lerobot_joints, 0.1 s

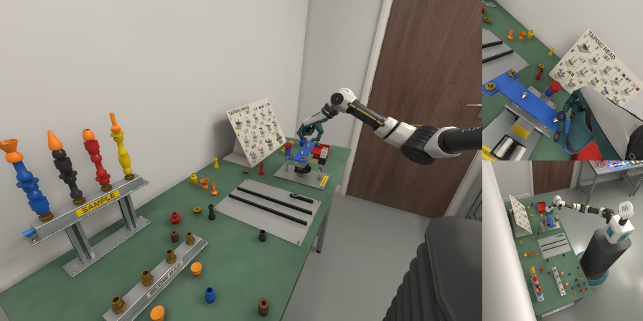R joints 31 50 82 54 -79 -10, 526 -530 152, 0 1 -100, 100 8 0, 9, tips 17 30 107, 18 64 108, 6 44 67, -10 41 60, -22 40 54. Torso joints 378. Base. Camera 295 390 510, 48 -75 -44, -84 -54 -1
{"j1.pos": 31.4, "j2.pos": 50.2, "j3.pos": 82.2, "j4.pos": 54.3, "j5.pos": -78.9, "j6.pos": -10.4, "grip.pos": 9, "thumb_x.pos": 16.8, "thumb_y.pos": 30.5, "thumb_z.pos": 106.8, "index_x.pos": 17.6, "index_y.pos": 64.1, "index_z.pos": 107.6, "middle_x.pos": 6.4, "middle_y.pos": 43.9, "middle_z.pos": 67.3, "ring_x.pos": -9.7, "ring_y.pos": 41.2, "ring_z.pos": 59.9, "little_x.pos": -21.8, "little_y.pos": 40.3, "little_z.pos": 54.4, "t1.pos": 377.7, "forward.pos": 0.0, "left.pos": 0.0, "turn_left.pos": 0.0}

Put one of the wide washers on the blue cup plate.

{"j1.pos": 30.7, "j2.pos": 50.0, "j3.pos": 81.8, "j4.pos": 54.4, "j5.pos": -78.0, "j6.pos": -11.0, "grip.pos": 5, "thumb_x.pos": 16.9, "thumb_y.pos": 33.3, "thumb_z.pos": 105.8, "index_x.pos": 17.9, "index_y.pos": 61.9, "index_z.pos": 106.6, "middle_x.pos": 6.4, "middle_y.pos": 43.9, "middle_z.pos": 67.2, "ring_x.pos": -9.7, "ring_y.pos": 41.7, "ring_z.pos": 59.5, "little_x.pos": -21.5, "little_y.pos": 40.3, "little_z.pos": 54.0, "t1.pos": 377.7, "forward.pos": -0.1, "left.pos": 0.0, "turn_left.pos": 0.0}
